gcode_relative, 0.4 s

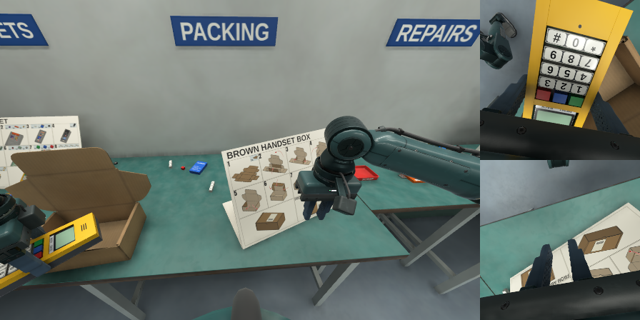R 372 -172 166, 1 0 -100, -4 100 0, 24. L 282 451 125, 0 0 -100, 71 71 0, 82. Base. Camera 118 3 499, 82 2 -57, 3 -100 0

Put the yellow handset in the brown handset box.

T2 G91 G1 X56.9 Y3.9 Z-5.2 A0.3 B0.4 C-29.4 S73.8
